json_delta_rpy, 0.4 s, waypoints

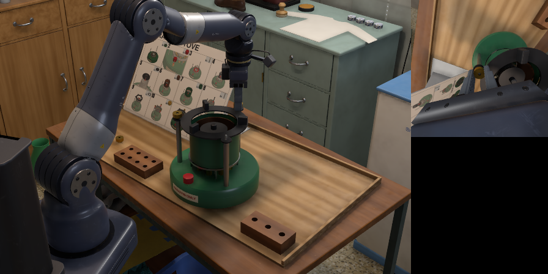R 546 -242 223, 0 0 -100, -96 -26 0, 23. Base. Camera -803 -616 946, 81 28 -51, 32 -95 -2

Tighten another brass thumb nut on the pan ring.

{"arm": {"position": {"x": 0.6, "y": 0.0, "z": 1.3}, "rotation": {"roll": -0.1, "pitch": 0.1, "yaw": -1.9}, "grip": 0.14}, "base": {"forward": 0.2, "left": -0.9, "turn_left": 0.0}}
